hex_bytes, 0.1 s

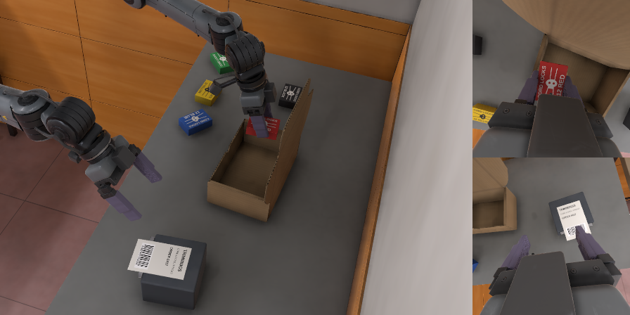R -130 916 744, 62 76 -19, -30 0 -96, 94. L 128 977 1027, 30 95 -7, -20 -1 -98, 49. Camera 1092, 4 73 68, 100 -6 0

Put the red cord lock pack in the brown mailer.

80080080080080080000081584F81A7C78158A8929
